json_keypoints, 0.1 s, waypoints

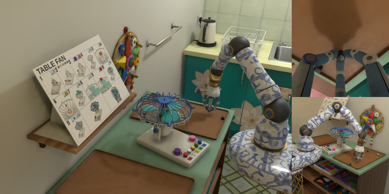R 414 -329 46, 2 9 -100, 12 -99 -9, 13, tips 0 -14 146, 13 8 146, -12 7 146. Base. Camera 95 1341 1007, 35 -81 -47, -91 -41 2
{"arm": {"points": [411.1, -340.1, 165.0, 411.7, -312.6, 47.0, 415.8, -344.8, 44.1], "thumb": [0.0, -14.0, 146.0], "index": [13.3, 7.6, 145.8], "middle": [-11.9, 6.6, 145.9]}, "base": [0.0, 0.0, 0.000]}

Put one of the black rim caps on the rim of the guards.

{"arm": {"points": [422.2, -329.1, 203.7, 424.1, -307.9, 85.2, 426.2, -327.7, 83.4], "thumb": [0.0, -4.3, 141.4], "index": [1.1, 0.2, 139.3], "middle": [0.6, -0.4, 139.4]}, "base": [0.0, 0.1, 0.000]}
